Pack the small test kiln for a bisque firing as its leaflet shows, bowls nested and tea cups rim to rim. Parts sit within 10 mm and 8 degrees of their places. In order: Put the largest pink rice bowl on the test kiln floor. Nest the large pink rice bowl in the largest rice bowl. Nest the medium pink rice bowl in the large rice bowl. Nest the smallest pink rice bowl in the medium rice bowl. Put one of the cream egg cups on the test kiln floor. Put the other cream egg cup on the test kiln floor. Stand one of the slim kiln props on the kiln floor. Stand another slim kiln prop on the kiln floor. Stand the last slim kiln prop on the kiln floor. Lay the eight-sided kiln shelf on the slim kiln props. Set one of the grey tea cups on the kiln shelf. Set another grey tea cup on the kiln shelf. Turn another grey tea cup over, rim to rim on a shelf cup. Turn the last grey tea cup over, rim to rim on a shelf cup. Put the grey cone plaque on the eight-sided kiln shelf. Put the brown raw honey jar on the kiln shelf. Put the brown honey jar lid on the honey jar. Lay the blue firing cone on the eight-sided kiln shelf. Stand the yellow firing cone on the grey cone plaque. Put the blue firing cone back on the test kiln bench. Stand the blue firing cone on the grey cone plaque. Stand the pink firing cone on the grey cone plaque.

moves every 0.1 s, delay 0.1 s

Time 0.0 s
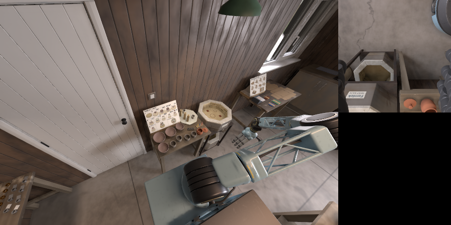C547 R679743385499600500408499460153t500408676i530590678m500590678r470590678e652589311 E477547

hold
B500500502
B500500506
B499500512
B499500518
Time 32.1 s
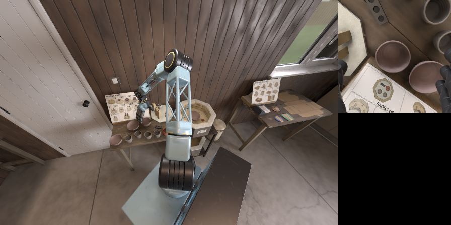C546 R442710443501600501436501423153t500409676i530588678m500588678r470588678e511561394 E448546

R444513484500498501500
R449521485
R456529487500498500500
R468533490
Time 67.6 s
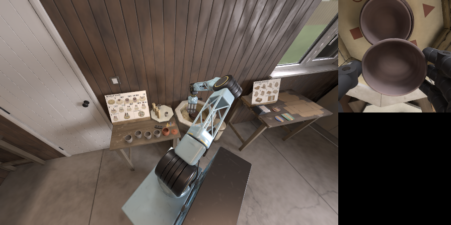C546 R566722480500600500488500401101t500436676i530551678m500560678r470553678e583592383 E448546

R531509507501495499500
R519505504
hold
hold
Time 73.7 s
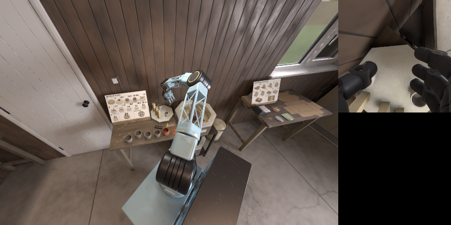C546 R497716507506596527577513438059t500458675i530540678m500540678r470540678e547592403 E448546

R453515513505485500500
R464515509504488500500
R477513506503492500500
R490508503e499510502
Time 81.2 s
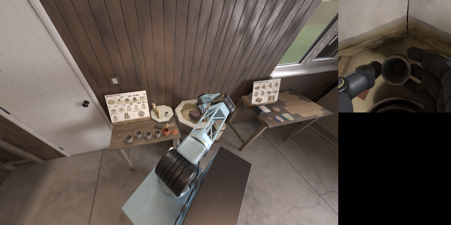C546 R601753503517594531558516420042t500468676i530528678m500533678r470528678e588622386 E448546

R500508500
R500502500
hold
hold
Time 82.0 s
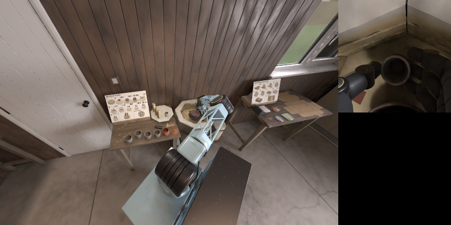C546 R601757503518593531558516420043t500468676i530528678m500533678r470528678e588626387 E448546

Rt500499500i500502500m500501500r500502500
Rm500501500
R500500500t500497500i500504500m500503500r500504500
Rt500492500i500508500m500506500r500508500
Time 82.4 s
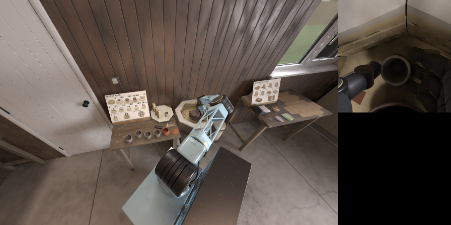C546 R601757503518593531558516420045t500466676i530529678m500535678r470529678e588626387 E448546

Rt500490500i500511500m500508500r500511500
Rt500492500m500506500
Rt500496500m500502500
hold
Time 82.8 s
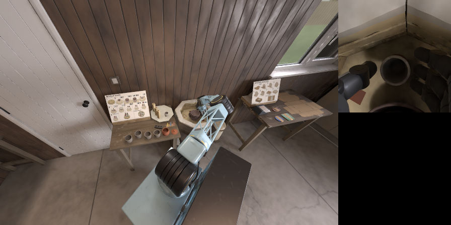C546 R601757503518593531558516420061t500458676i530540678m500542678r470540678e588626387 E448546

R500497500
R500486500
R500471500
R499455499499501500500
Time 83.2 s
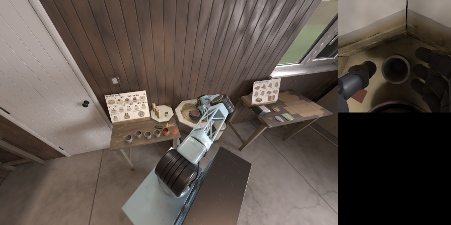C546 R601753503518593531558516420061t500457676i530541678m500542678r470541678e588624386 E448546

R495447498
R486446497498502502500
R476450494497504504500
R463461491495507506500
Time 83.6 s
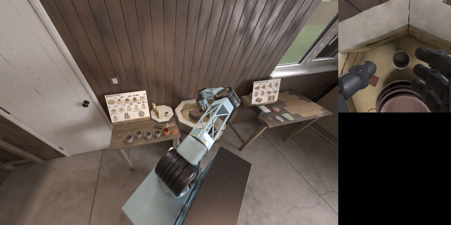C546 R599735502518594530556515419061t500457676i530541678m500542678r470541678e589609383 E448546

R453473489493508507500
R446487487492509508500
R444495487493510508500
R444500486493510509500
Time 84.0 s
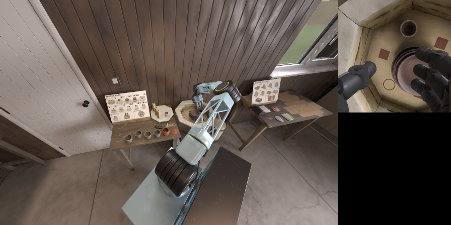C546 R579723497511597520544513411061t500457676i530541678m500542678r470541678e586599384 E448546

R443502486493510509500
R443501486494510509500
R443501486494510509500
R444500486494510510500
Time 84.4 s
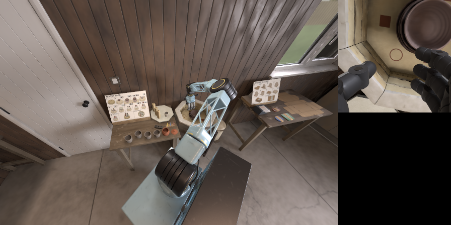C546 R556723491502599511529510405061t500457676i530541678m500542678r470541678e581596387 E448546

R444502486494509510500
R445502486495509510500
R444501485496509511500
R445500486496509511500
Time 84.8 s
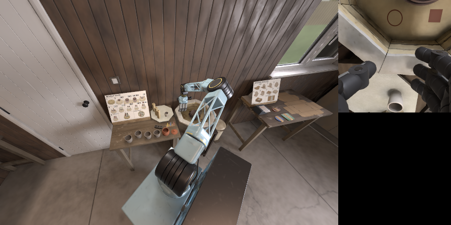C546 R533724485490599504515506401061t500457676i530541678m500542678r470541678e577596389 E448546

R446501486496509511500
R446501486497509510500
R448502486498508510500
R458500488498507509500
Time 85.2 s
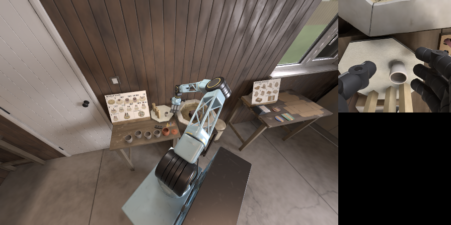C546 R511724480477597502502502400061t500457676i530541678m500542678r470541678e575597391 E448546

R470501491498505507500
R484500496
hold
hold
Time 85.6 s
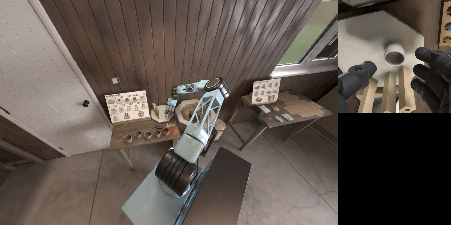C546 R500724477470595502495500400061t500457676i530541678m500542678r470541678e574598392 E448546

hold
R495509500
R490517500
R487526500
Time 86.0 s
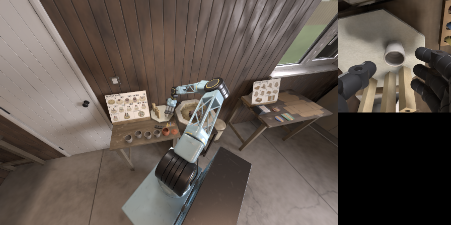C546 R498726477469595501496500400061t500457676i530541678m500542678r470541678e573599393 E448546

R491527501
R494524500
R498517500
R500509499
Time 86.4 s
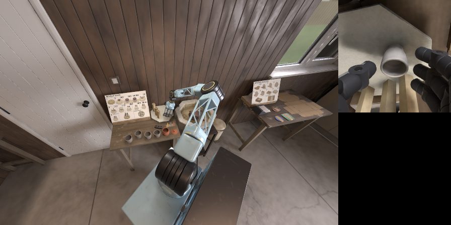C546 R495737477469595501496500400061t500457676i530541678m500542678r470541678e570606396 E448546

hold
hold
Rt500502500i500499500m500498499r500499500
R500500500t500505500i500495500m500494499r500495500
Rt500508500i500492500m500491500r500492500
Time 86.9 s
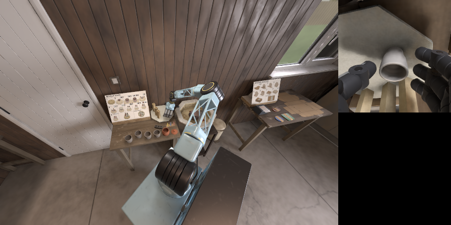C546 R495738477469595501496500400060t500458676i530540678m500541678r470540678e570607396 E448546

Rt500511500i500489500m500489500r500489500
Rt500511500i500489500m500489500r500489500
Rt500503500i500499500m500499500r500499500
Rt500504499i500500499m500499500r500500499
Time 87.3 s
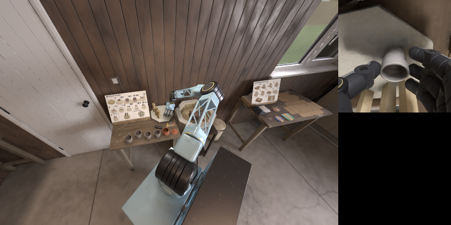C546 R495738477469595501496500400042t500467676i530529678m500532678r470529678e570607396 E448546

Rm500498499
Rt500506499i500497500m500494499r500497500
hold
R500498500t500505499
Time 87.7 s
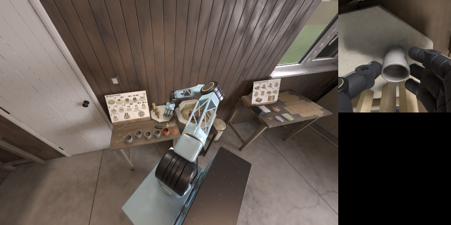C546 R495738477469595501496500400042t500468676i530529677m500533678r470529677e570607396 E448546

R500492500t500505499m500493499
R502484500i500499500r500499500
R511474502500501500500t500505499
R523469505500502500500i500499500r500499500
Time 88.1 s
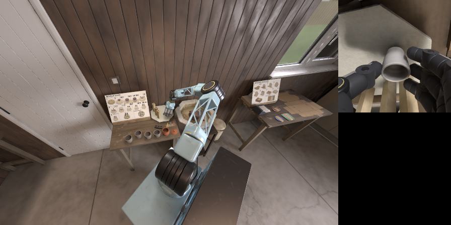C546 R496735477469595502496500400041t500468676i530527678m500533679r470528678e570605396 E448546

R536471509500503500500
R545477512500503500500
R550485513500503500500
R552490514500504500500
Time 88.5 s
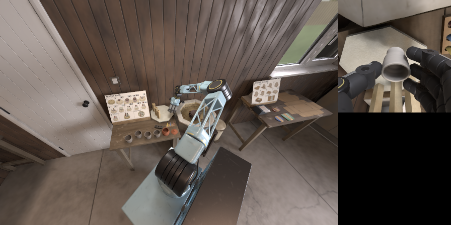C546 R511723481470595503492501400041t500469676i530527678m500533679r470527678e577600390 E448546

R552494513500504500500
R554496513500504500500
R555501513500504500500
R553506513500505500500
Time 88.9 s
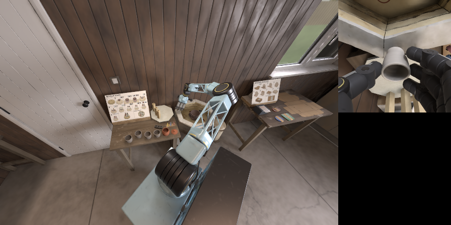C546 R533721487470595505486500401041t500469676i530527678m500533679r470527678e585602385 E448546

R547514512500505500500t500505499i500499500m500492498r500499500
R538520510500505499500
R524522506500503499500
R511520503500502499500
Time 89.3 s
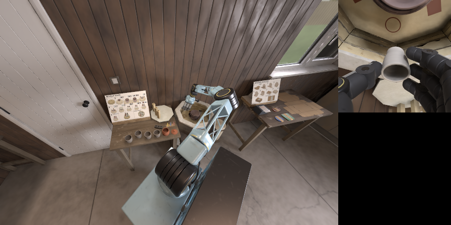C546 R549726491469595506480500402041t500469676i530526678m500533679r470526678e589611384 E448546

R503512501
hold
hold
R499499499
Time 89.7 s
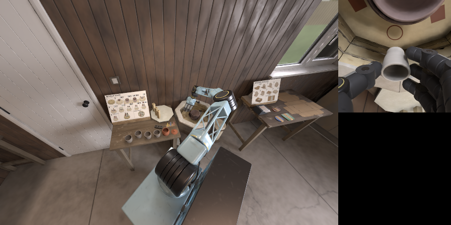C546 R552731492470595506479500402041t500469676i530526678m500533679r470526678e589615385 E448546

hold
hold
R499510501500500501500
R498522503499500501500
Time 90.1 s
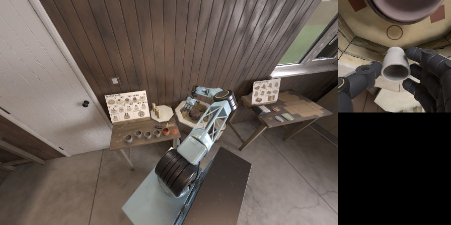C546 R552731492470595507479500402041t500469676i530526678m500533679r470526678e589615385 E448546

R498536503
R498541502
R500541499
R501536499
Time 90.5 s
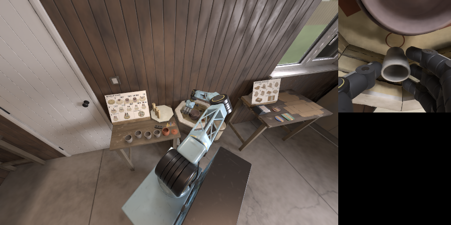C546 R552746493469595505479498402041t500469676i530526678m500533679r470526678e587625387 E448546

R501527500
R500519500
R500508500
R500503499
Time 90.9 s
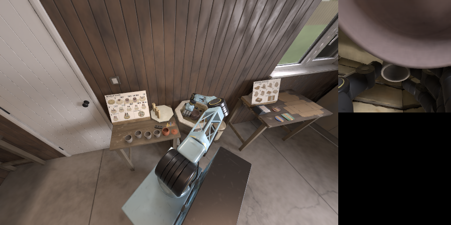C546 R552756493469595506479499402041t500469676i530526678m500532678r470526678e585633389 E448546

hold
hold
R500500500
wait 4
R500500500
hold
hold
hold
Rt500502500m500496500
Rt500499500m500500501
Ri500501500m500501500r500501500
Rt500499500
Rt500499500i500502500m500501499r500502500
Rt500498500i500503500m500502500r500503500
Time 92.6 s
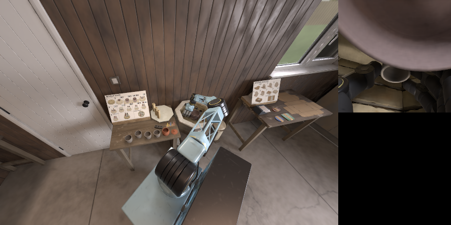C546 R552756493470595506479499402043t500467676i530526678m500534679r470526678e585634389 E448546

Rt500494500i500507500m500505500r500507500
Rt500492500i500510500m500507500r500510500
Ri500509500m500505499r500509500
Rm500502499
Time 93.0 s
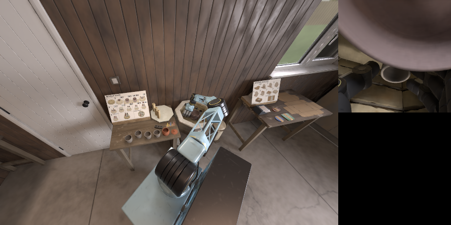C546 R552756493470595506479499402054t500462676i530534678m500539678r470534678e585634389 E448546

Rt500499500m500499500
hold
R500492500
R500480499
R499465499
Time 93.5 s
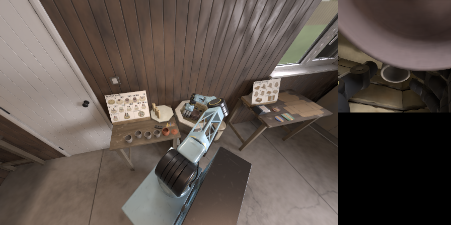C546 R552756493470595506479499402056t500460676i530538678m500539678r470538678e585633388 E448546

R498454498
R493448498500501500500
R488447496499502499500
R478451492499502498500
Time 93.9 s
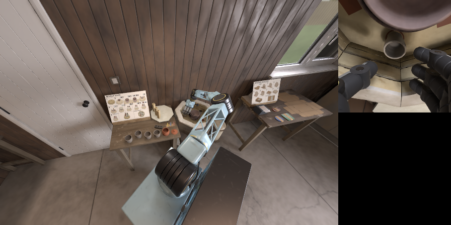C546 R551739492470595506478499402056t500460676i530538678m500539678r470538678e588620386 E448546

R468457490499503497500
R460466487499504496500
R455473485498504495500
R452480483498505495500
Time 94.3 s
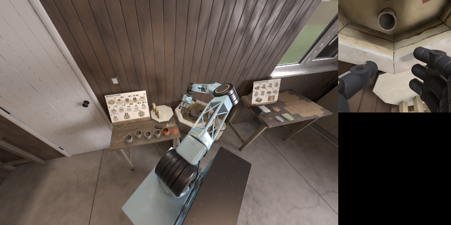C546 R539721488475596507473500404056t500460676i530538678m500539678r470538678e585601385 E448546

R449483483498505495500
R449485483498505494500
R448485483498505494500
R448486483497506495500
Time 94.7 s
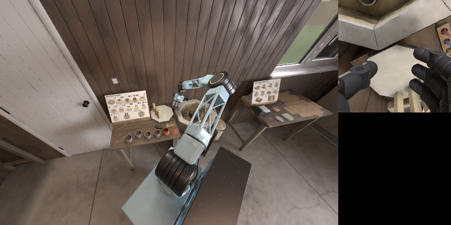C546 R520714482483598506466500406056t500460676i530538678m500539678r470538678e573586388 E448546

R449486483497506495500
R449486483497505495500
R449486483498505494500
R449488483497505494500
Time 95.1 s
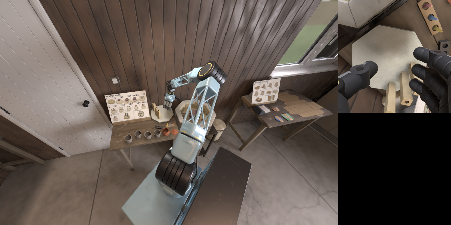C546 R499708475491599504459500409056t500460676i530538678m500539678r470538678e557574391 E448546

R450491483497505495500
R459498486497504496500
R472505491498503497500
R486507495
